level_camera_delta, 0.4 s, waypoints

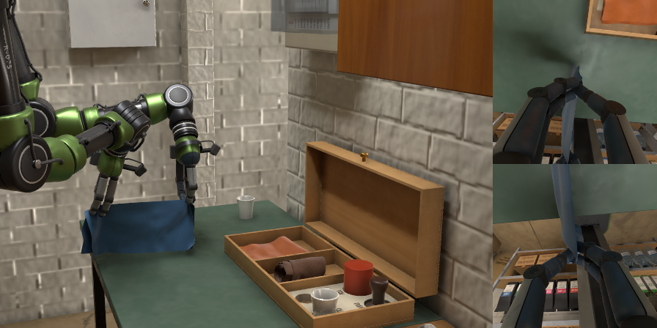R -348 443 1446, -29 95 -11, 36 0 -93, 0, tips 0 -7 145, 12 3 146, -12 3 147. L -143 437 1523, 0 100 0, 36 0 -93, 0, tips 0 6 145, 12 -3 146, -12 -4 147. Base. Camera 586, 0 23 97, 100 0 0

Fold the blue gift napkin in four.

R523501444500500500500t500525485i500481490m500480489 L524496444500500500501t500476485i500517490m500521489 B500500500
